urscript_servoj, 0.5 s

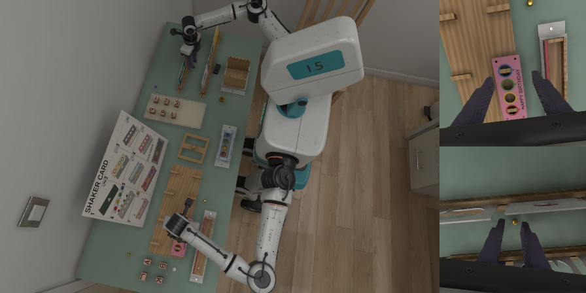R joints 99 46 -112 74 -79 77 35, 551 -347 45, 0 0 -100, -18 -98 0, 29. L joints 112 94 -113 113 89 -89 -68, 337 467 68, 0 -1 -100, -100 -5 0, 70. Torso joints 315. Base. Camera 223 479 1191, 5 -33 -94, -97 -25 3
servoj([1.7302, 0.8075, -1.9609, 1.2840, -1.3824, 1.3391, 0.6159]) # right
rq_move(196) # right
servoj([1.9477, 1.6475, -1.9676, 1.9805, 1.5499, -1.5592, -1.1841]) # left
rq_move(116) # left
set_torso([0.315])
set_base([0.000, 0.000, 0.0000])

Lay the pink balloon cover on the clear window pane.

servoj([1.7310, 0.8086, -1.9611, 1.2865, -1.3832, 1.3378, 0.6179]) # right
servoj([1.9080, 1.6491, -1.9655, 1.8491, 1.5298, -1.5210, -1.3152]) # left
set_base([0.000, 0.000, -0.0001])
